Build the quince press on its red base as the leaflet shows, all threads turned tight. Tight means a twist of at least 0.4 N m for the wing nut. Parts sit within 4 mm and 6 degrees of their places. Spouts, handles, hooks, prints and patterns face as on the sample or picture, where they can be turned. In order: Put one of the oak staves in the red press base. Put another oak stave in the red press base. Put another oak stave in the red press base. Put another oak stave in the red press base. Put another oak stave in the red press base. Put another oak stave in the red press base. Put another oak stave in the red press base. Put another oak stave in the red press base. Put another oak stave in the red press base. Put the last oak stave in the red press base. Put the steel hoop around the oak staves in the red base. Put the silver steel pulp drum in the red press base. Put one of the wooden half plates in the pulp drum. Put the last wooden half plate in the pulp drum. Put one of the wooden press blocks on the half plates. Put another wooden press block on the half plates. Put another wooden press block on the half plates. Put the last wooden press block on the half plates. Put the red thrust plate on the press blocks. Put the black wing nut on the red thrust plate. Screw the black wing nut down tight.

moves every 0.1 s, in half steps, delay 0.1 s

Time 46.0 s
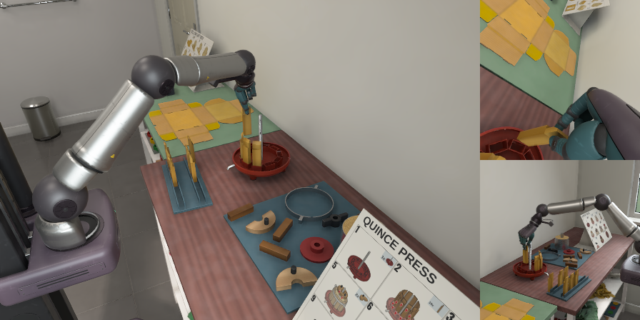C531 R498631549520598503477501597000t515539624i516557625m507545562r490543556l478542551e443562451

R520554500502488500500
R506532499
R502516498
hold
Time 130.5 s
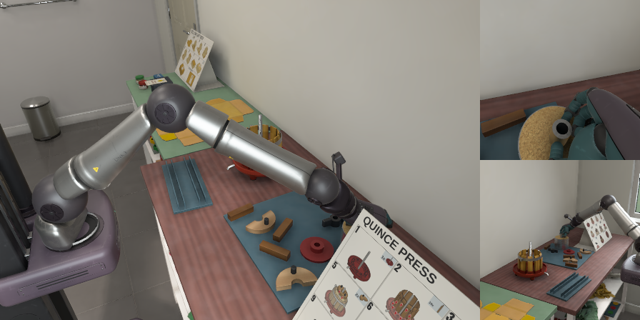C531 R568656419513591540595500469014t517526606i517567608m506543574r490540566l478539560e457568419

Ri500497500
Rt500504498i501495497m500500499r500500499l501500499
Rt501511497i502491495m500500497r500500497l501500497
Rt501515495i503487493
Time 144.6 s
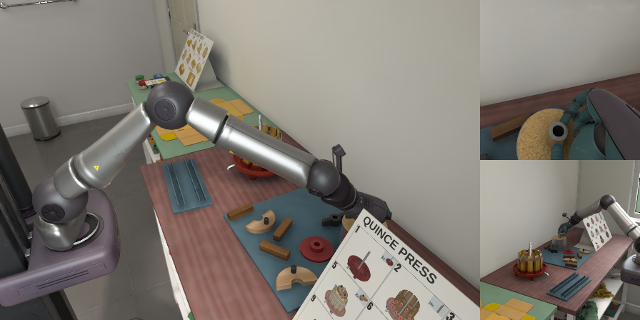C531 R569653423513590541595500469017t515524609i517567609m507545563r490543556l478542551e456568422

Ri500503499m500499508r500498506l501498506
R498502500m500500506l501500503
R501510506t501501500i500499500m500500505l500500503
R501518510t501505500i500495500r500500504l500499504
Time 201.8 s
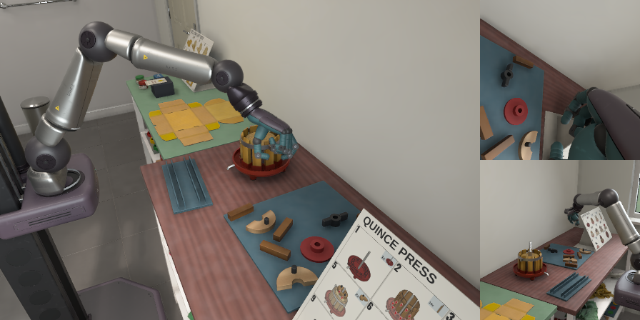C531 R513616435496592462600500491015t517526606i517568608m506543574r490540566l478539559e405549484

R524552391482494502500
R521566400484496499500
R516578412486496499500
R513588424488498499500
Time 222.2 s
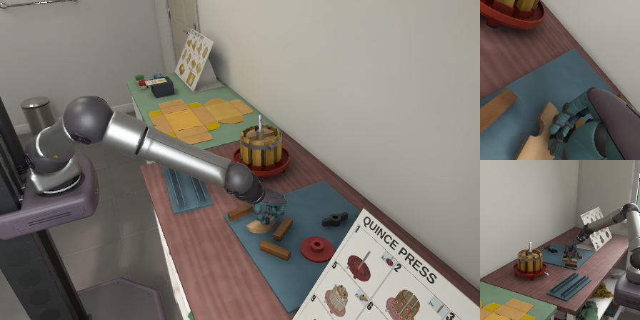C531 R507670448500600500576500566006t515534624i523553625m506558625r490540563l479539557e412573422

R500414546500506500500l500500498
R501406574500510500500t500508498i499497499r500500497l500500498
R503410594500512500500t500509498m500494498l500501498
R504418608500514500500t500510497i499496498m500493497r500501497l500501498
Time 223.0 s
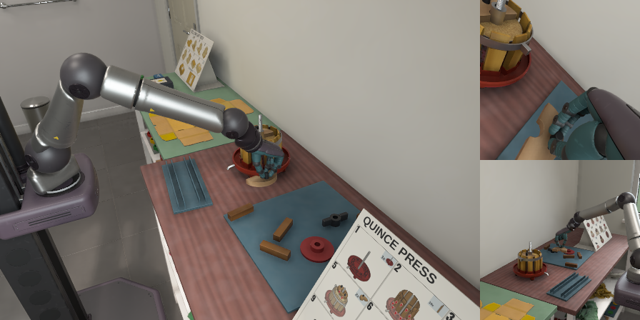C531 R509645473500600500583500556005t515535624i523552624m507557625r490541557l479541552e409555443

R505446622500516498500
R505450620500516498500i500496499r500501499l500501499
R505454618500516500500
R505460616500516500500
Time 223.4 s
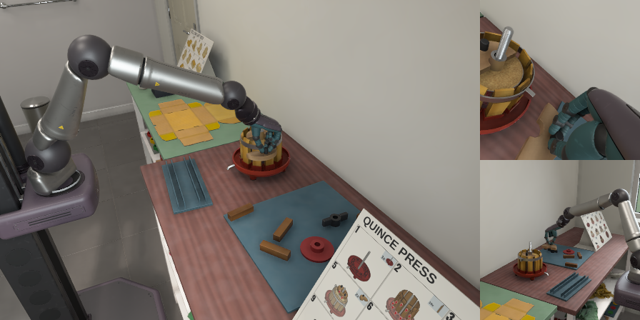C531 R510636494500600500588500548005t515535624i523553624m507558625r490542557l478542551e408550459

R504466612500516500500
R504480608500516498500
R503494598500514498500
R503512572500510500500
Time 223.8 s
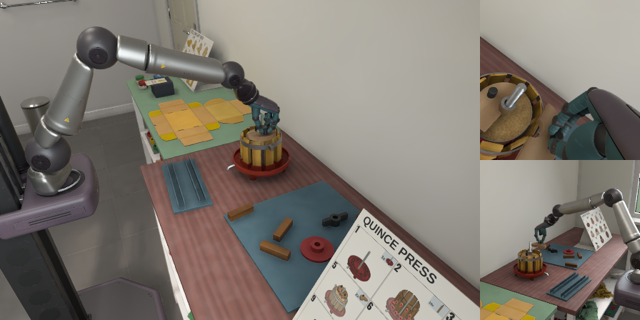C531 R511630514500600500592500539004t515535624i524552624m507558625r490542556l478542551e407549474

R500522544500506500500t500511496i499498499m499492496r500501500
R500520518
R499512506
hold
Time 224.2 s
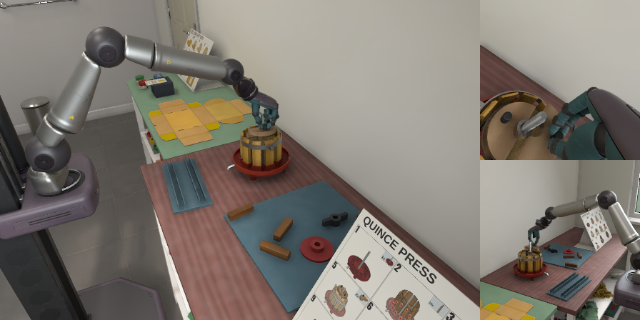C531 R512633524500600500594500535004t515536624i524552624m506557625r490543556l478542551e409551481

hold
hold
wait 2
R500498496
hold
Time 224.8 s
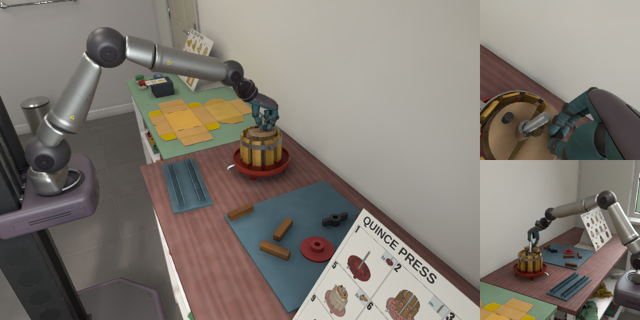C531 R512634525500600500594500535004t515536624i524552624m506557625r490543556l478542551e409552482

hold
R498498496
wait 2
Rt499510497
R498498498502500500500
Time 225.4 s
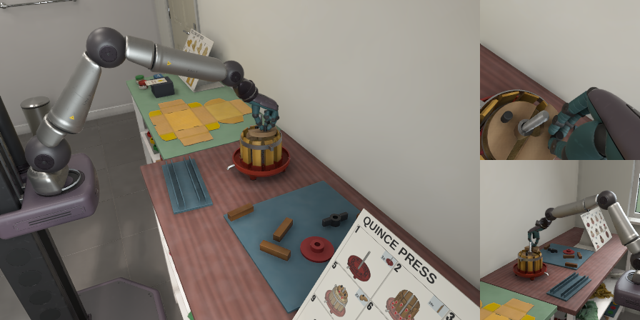C531 R512634524500600500594500535004t515536624i524552624m506557625r490543556l478542551e409552481

R498502498510496499500
R496510496520494500500
R495520494524492500500
R495528494522492498500
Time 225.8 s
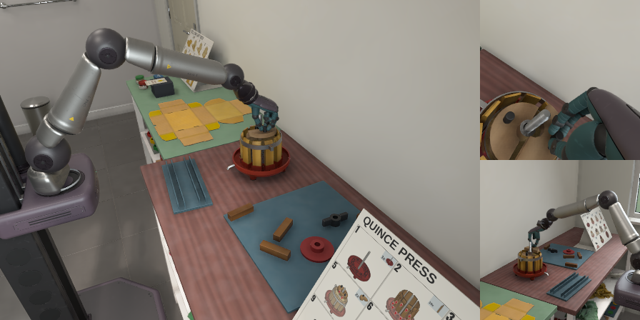C531 R511635524500600506593497537004t515535624i524552624m506557625r490543556l478542551e410552479

R496532498514494499500
R496532500
R496524502
R498518502
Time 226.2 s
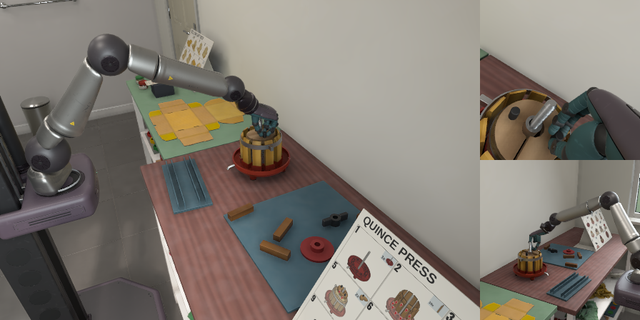C531 R511641525500599514592494539004t515535624i524552624m506557625r490543556l478542551e413554472

Rt499511496i499499500
R498504500
hold
hold
hold
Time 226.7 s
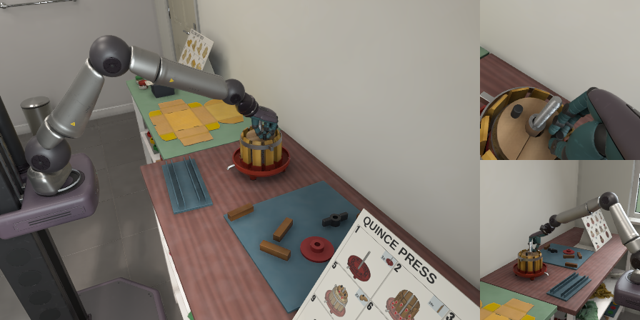C531 R511643525500599514592494539004t515536624i523553625m506558625r490543556l478542551e414555472

R498498498t499508497m500494497
R498496498t500503499i500499500m500498499
Rt500499500i500501500m500501500
R498494498t500497500i500504500m500503500
Rt500495500i500506500m500505500
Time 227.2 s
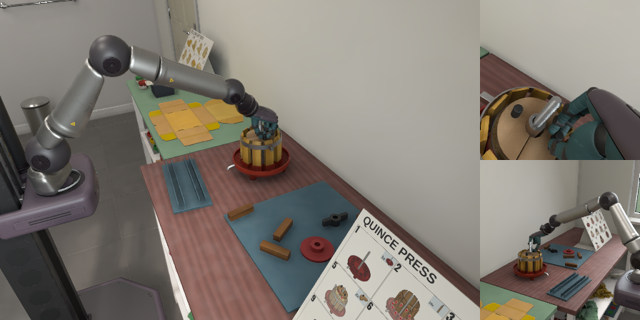C531 R511642525500599514592494539007t515534624i523553625m506559625r490543556l478542551e414555472

R498490498t500492500i501512500m500507500r500498503l500498503
R500478500t500496500i500509500m500505500r500497504l500499504
R498460496t500496500i500508500m500505500r500498506l500499504
R490446479t500486501i500516501m500514500
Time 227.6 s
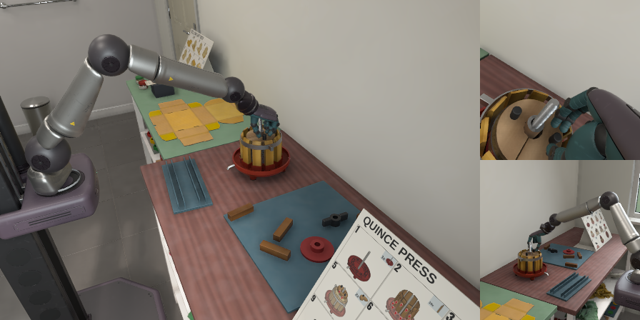C531 R511640525500599514592494539022t515528624i523564625m506566625r490541559l478541554e413554472

R482446455498498500500t500474501i500526501m500525500l501498504
R471470422496496498500t501470501i500534500m500531501r500500502
R460502397494494499500t500476499i500524499m500524499r500500502l501499503
R455526382494492499500t500486498m500513499r500500502
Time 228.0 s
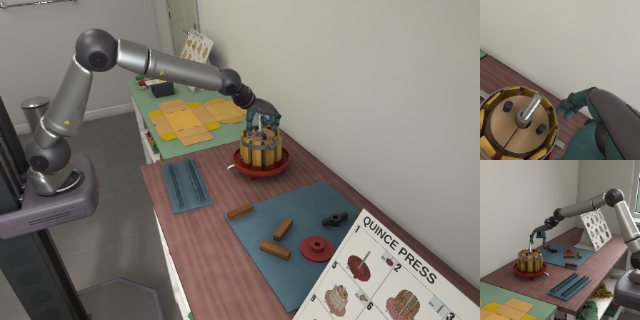C531 R508633517501599513591494541081t515500626i524597626m506595627r490540563l479539558e408550468

R452538376492492499500r500500502l500500501
R453542378492492499500l500500501
R455544380492492499500
R455546384494492499500
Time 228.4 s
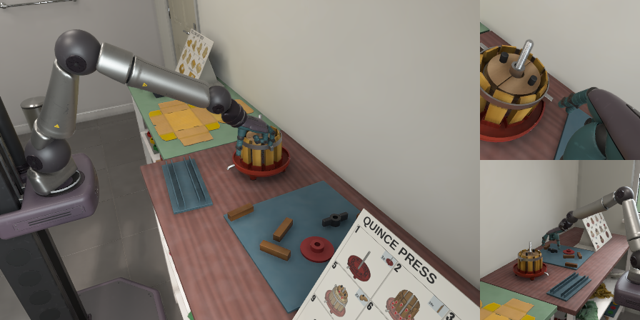C531 R500640495501600508589495545096t515491624i524603625m506602625r490540565l479539559e403547455

R457550387494494499500
R458552393494494499500
R461554401494494497500
R466560413
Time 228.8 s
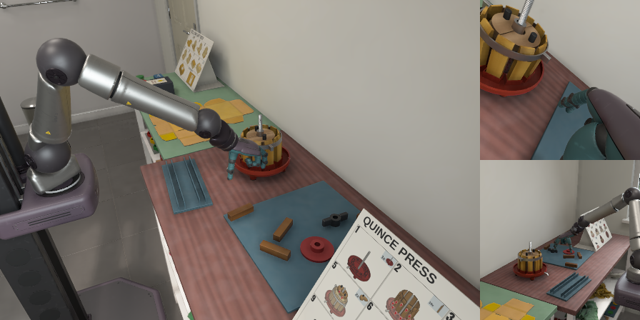C531 R493648476502600504587496549096t515491624i524603625m506603625r490540566l479539559e399549442

R471564426496496498500
R479562450
R487552471
R491532487498498500500
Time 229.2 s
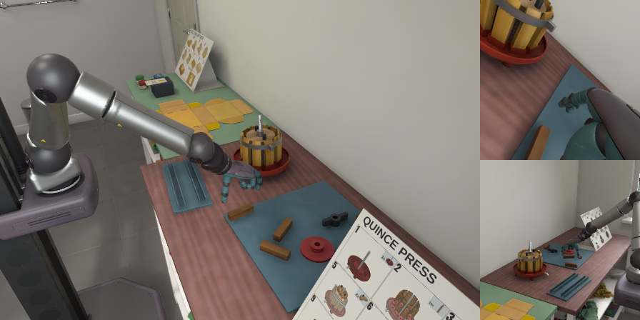C531 R489659464503600502586496551096t515491624i524603625m506603625r490540566l479539559e398553430

R495514494
hold
hold
hold
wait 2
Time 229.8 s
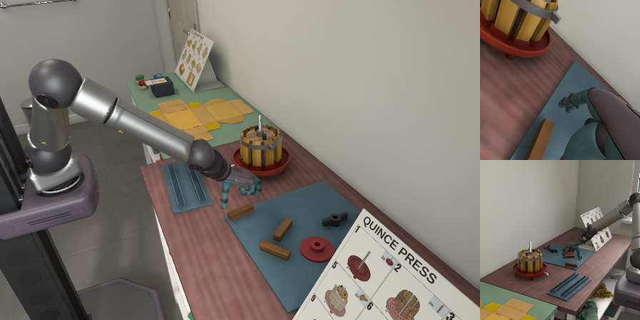C531 R488662463503600502586497551096t515491624i524603625m506603625r490540566l479539559e399556428

R496498502
hold
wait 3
R498514500t500505501m500499500
R498528500t500509502i500497501m500496500r500500499l500500499
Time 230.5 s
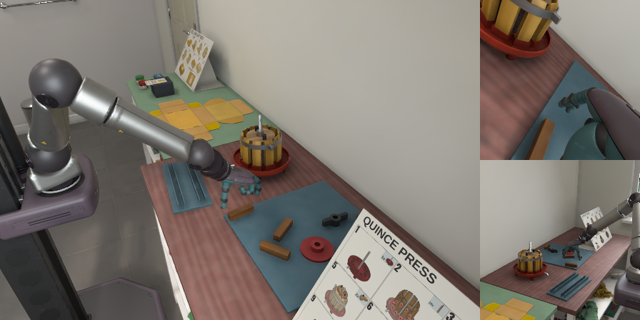C531 R488662463503600502586497551096t515491624i524603625m506603625r490540566l479539560e399555428

R498544500t500504501i500499500m500499500r500500501l501500500
R498546500t500506501i500497501m500497500r500500499l500500499
R498544500t500496499i500499499m500501500r500500501l500500501
R498536500t500502499i500500499m500495500
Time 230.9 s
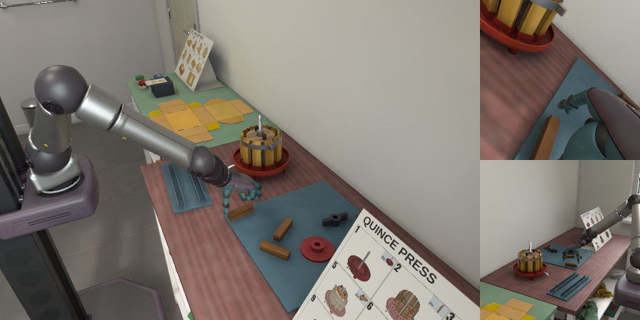C531 R488669463503600502586497551087t515497625i523599626m506600625r490540566l479539559e402559426

R498524500i500501499m500495500
Rt500504500m500495500
Rt500499500i501508498m500495500
Rm500495500
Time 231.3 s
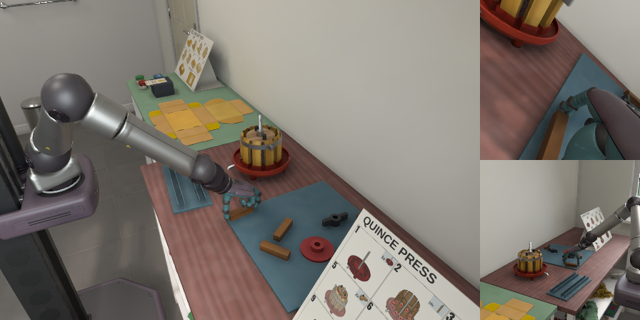C531 R488673463503600502586497551083t515498624i523596627m506595625r490540566l478539560e404562425

Rt500502500m500499500
Rt500509501i499500500m500499500r500500499l501500499
Rt500515501i499495501m500497500r500500497l501500497
R498496500t500515501i499494502m500494500
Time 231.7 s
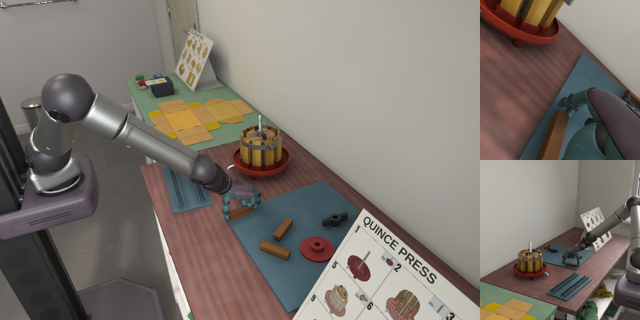C531 R488674463503600502586497551086t515498624i524603625m506594625r490540566l479539560e404562425

R498482500t500512501i500496501m500491500r500500497l501500497
R498464504500502500500t500511501i500497501m500488500r500500497l501500497
R502438518500512500500r500500497
R505420536500524500500r500500497l500500498
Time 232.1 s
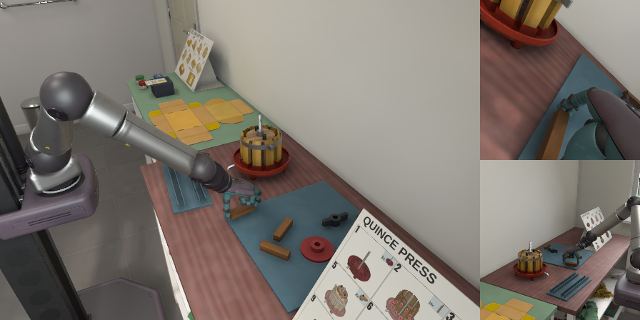C531 R488671463503600502586497551080t516501625i523598627m506595625r490540562l479539556e403561426

R507418554500536500500t499513500m500490499r500500497l500500498
R510424563500544500500
R510434565500548500500r500501498l500501498e481438660
R512444561500548498500e479454659
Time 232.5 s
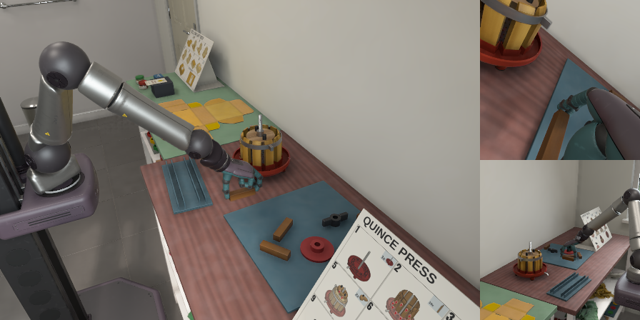C531 R490659471503600501594497535080t515501625i523598627m506595625r490540559l479539553e400549444

R509452557500546498500e478470653
R509458557500544498500m500490500r499501499l500501499e477482647
R510460559500544500500e475492643
R512460561500546500500e475504639
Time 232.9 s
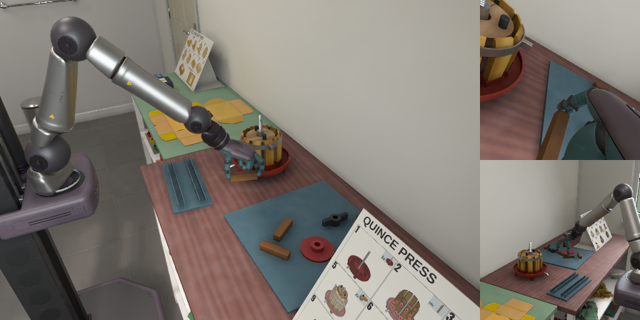C531 R492651481503600501600497508080t515501624i523598627m506595625r490541557l479540552e396542470

R512460563500548500500r500501499l500501499e474512631
R512460569500550500500e475520619
R516456581498560498500e479530620
R519454595498572498500
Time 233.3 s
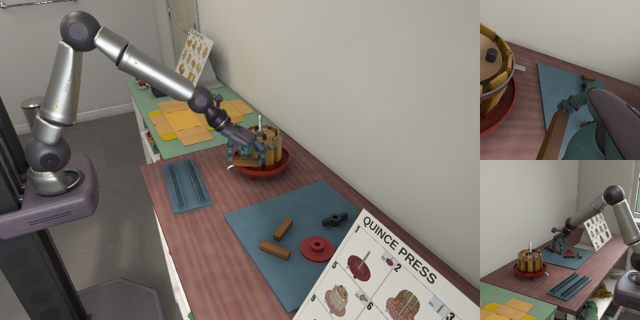C531 R494644492503600500598497480080t515501624i523598627m506595625r490542556l478542551e392543492

R522450604498578498500
R522454608500580498500
R520460607500580500500
R520468605500578500500
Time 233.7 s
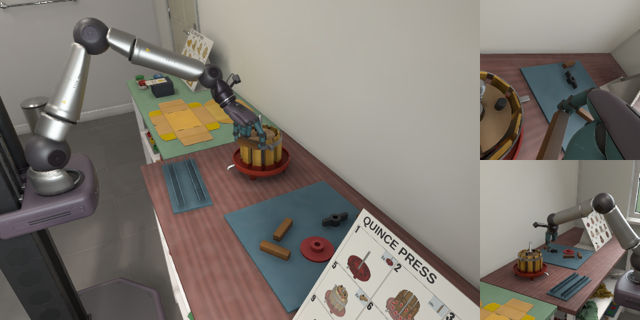C531 R498636509503600498580496441080t515501624i523598627m506595625r490542556l478542551e391552512

R517482599500574500500
R514498587500566500500
R510516559500548502500
R503526534500528502500
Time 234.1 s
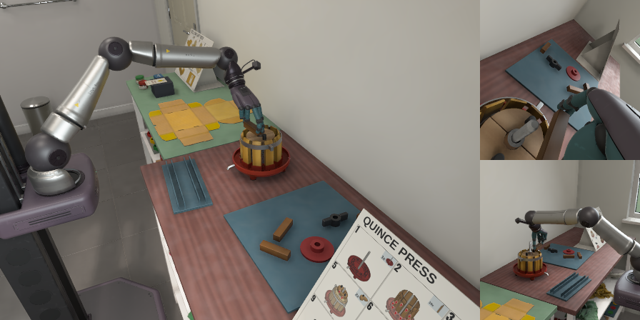C531 R501632526503600497547496412080t515501624i523598627m506595625r490542556l478542551e400569524

R501520512
R498508504502504500500
hold
hold
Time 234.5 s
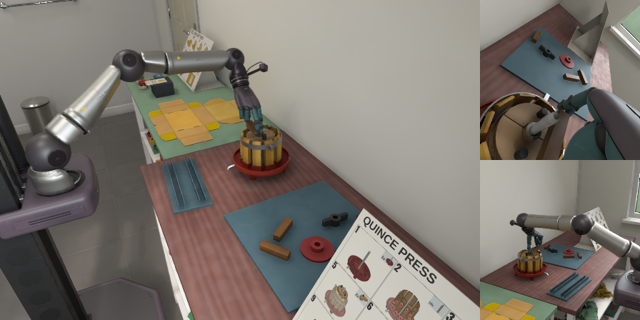C531 R502636531501600496535496407080t515501624i523598627m506595625r490542556l478542551e406577526

hold
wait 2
R499498494
hold
hold
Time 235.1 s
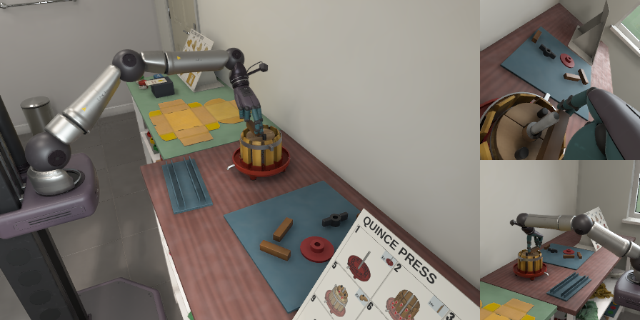C531 R502636531501600497535497406080t515501624i523598627m506595625r490542556l478542551e406577526

hold
R500500496
R498510496
R498518496500502500500
R498524498
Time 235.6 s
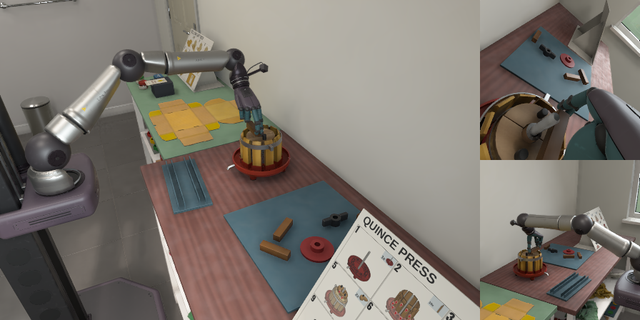C531 R502637531501600497535497406080t515501624i523598627m506595625r490542556l478542551e406577526

R498524498
R498522498
R498518498
hold
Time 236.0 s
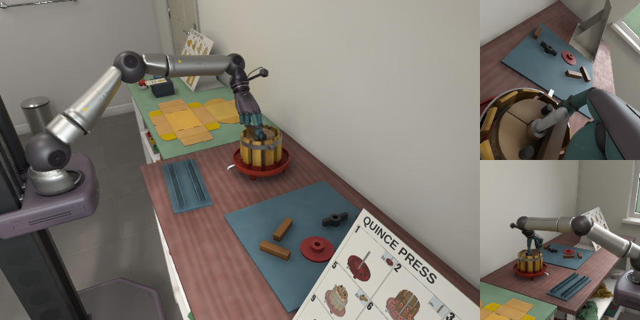C531 R502641531501600497534497406080t515501624i523598627m506595625r490542556l478542551e406578527

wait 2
Rt500506500i500499500m500495500
R500500498t501500500i500499500m500499500
R500498498t500498500i500502499m500502500
Rt500498500m500504500
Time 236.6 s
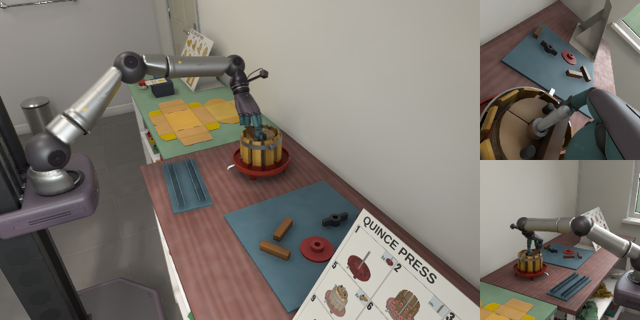C531 R502642531502600497534496406081t515499624i523597627m506595625r490542556l478542551e406579527

R498496498
R498492496
R498478496
R498462496t500500501i500504499
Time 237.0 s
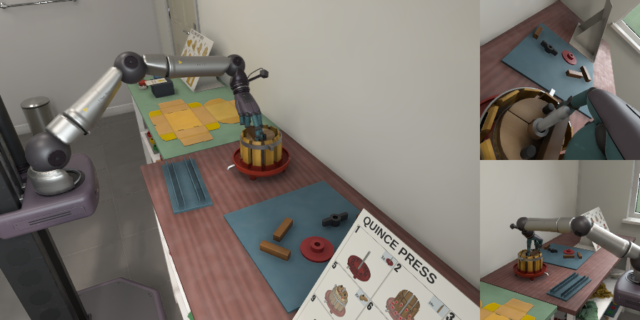C531 R502641531501600497534496406085t515497624i523597627m506598625r490542556l478542551e406579527

R501442490500490500500
R502434478500478500500t500494500i500506499m500504500r500499502l500499502
R509450447500456500500i501505498r500499504l500499503
R512478415498438502500i501502499l501497504
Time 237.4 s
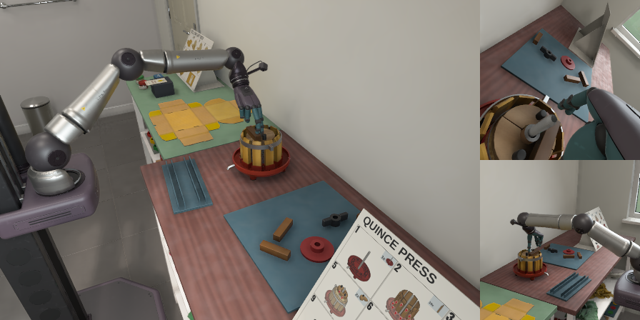C531 R502633530501600497539497408089t515495625i523600626m506599625r490542557l478542551e405574525

R516506390498426502500r500499506l501499505
R517524380498422502500m500501500
R519532376498422500500r500499504l500500503
R519536376498424500500r500500502
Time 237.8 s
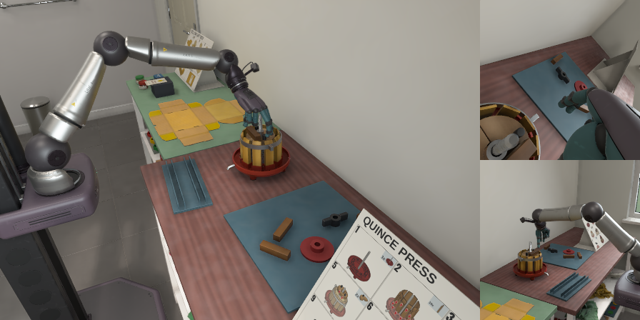C531 R505632514501600497572497430096t515491624i524602625m506603625r490540563l479540557e398559516

R521536376498424500500i500501500r500500502l500500502
R519534376498424500500
R519532378498426500500e536472350
R519530382500428498500e538486344
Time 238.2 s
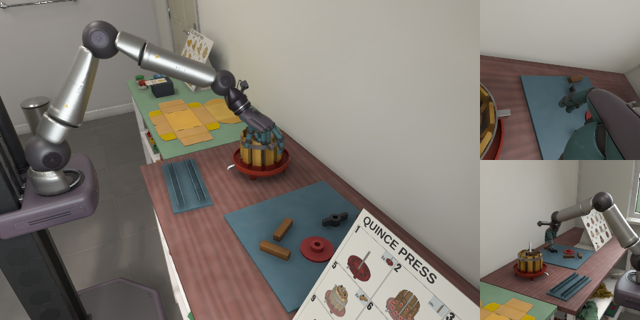C531 R509639493501600496595498469096t515491624i524603625m506603625r490540566l478539559e401550497

R519530384500430498500e539502336
R519530384500432498500e538516330
R521530384500430498500e536534322
R521532382500428498500
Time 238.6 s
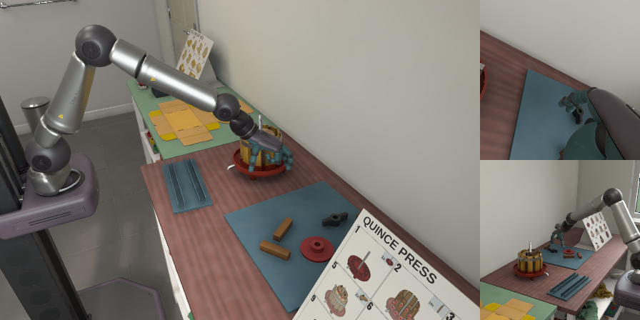C531 R512645473503600495599498511096t515491624i524603625m506603625r490540566l478540559e407549471

R521534382500426498500
R519538384500426498500
R517546398502428498500
R512554415502430498500
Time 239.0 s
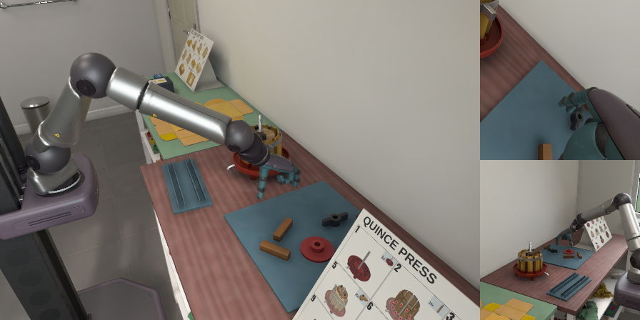C531 R516651454504600495586499552096t515491624i524603625m506603625r490540566l478540559e413560442

R506556439500440496500
R503550464500456496500
R499536484500472498500
R498518496
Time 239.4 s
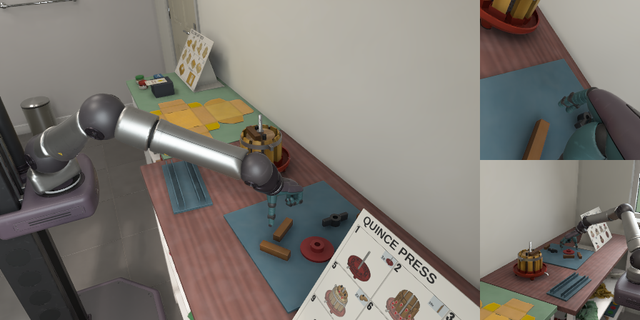C531 R518660442507600498562497579096t515491624i524603625m506603625r490540566l478540559e418576428

hold
hold
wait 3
R496498504
hold
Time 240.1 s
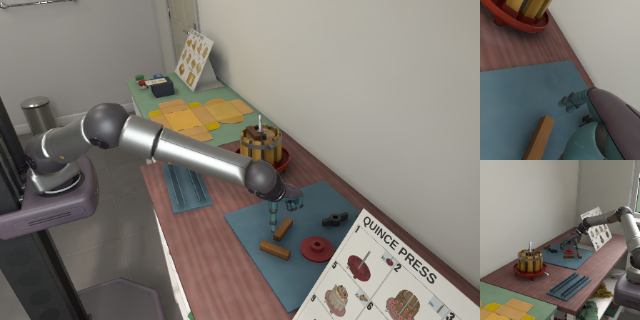C531 R518663441507600498557497582096t515491624i524603625m506603625r490540566l478540559e420580426

hold
R498498502
hold
hold
R500512504t500504501i500498501m500499500
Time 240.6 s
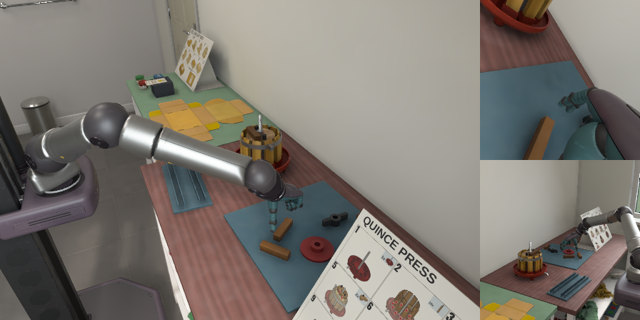C531 R518663441507600498557497582096t515491624i524603625m506603625r490540566l478540559e420579427

R500528504500498500500t500508502i500495501m500496500r500500499l501500499
R501542506t500503501i500498501m500499500r499500500l501499500
R500546504t500505501i500498500m500497500r500500499l500500499
R500542502t500509501i500499500m500496500r500500497l500500497
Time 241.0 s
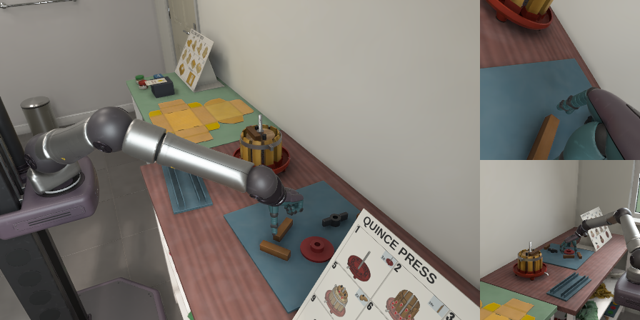C531 R518668442507600499556497583088t515496625i524598627m506601625r490540566l479539559e421582426

R498536502t500511502i500497501m500495501
R498522500t500506501r500500497
Rt500492498i500505498m500503500r500500502l500499502
Ri500506498m500501499r500500504l500500503
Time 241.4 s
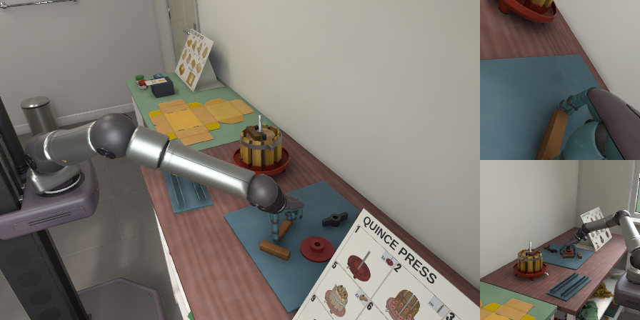C531 R519673442507600499556497583082t515500626i524598627m506597626r490540562l479539556e422585426

Rt500499500i500503499m500497499r500500502
Rt500510502i500497501m500493500r500501498l501501498
Rt500514502i500494502m500492500r500500497
R498498502t500495499i500496500m500499500r500500501l500500501
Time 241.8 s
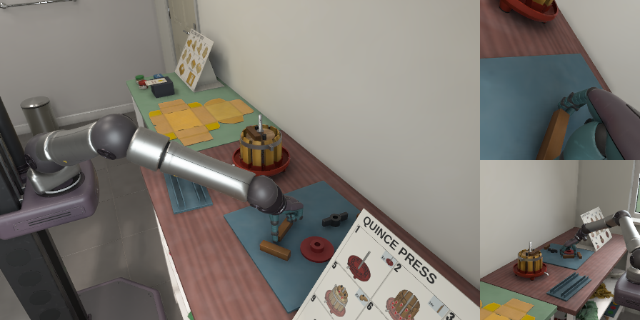C531 R519674442507600499556497583083t515499626i524599626m506596625r490540564l479540557e423586426

Ri500501499m501500500r500500503
Rt500499500m500498500r500500502
Rt501512502m500495500r500501498l500500498
Rt500513502i500499500m500494500r500500497l501500497
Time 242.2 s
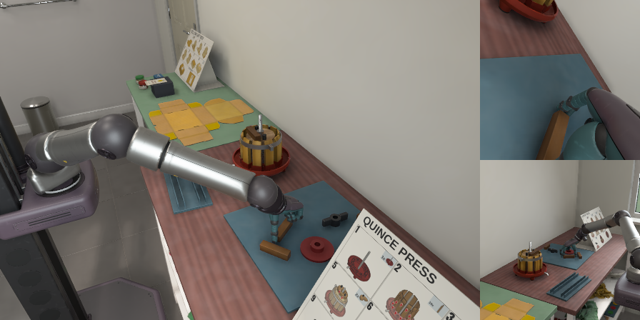C531 R519674442507600499556497583086t515494625i523596627m506595625r490540566l478539559e423586426

R498496500i500498500m500495500r500500497
R498480500t499508501i500496501m500494500r500500497l501501498
R498458500t500508501r500500497l501501498
R496424502i500498500r500500497l500500498
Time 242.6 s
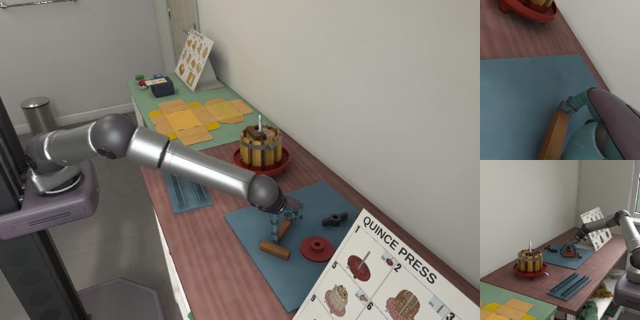C531 R519672442507600499556497583082t515497625i523595627m506593625r490540562l479540556e423586426

R495398507t501509501r500500497l500500498
R493376515500498500500
R492368523500496500500t501510502r500501498l500501498
R491366535500492500500
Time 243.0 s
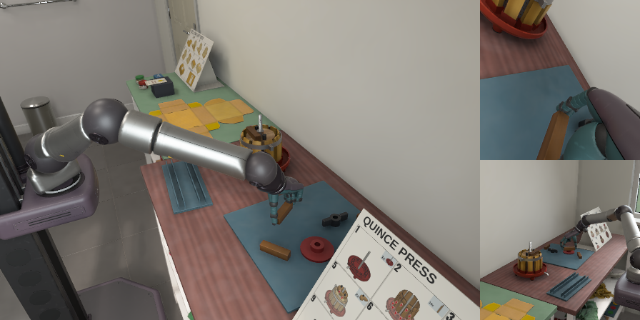C531 R518655443507600499556497583082t515497625i523595627m506592625r490540559l479540553e419578428

R488370545500490500500
R484378562500486500500r499501498l500501499
R481388576500484500500
R477402595500480500500
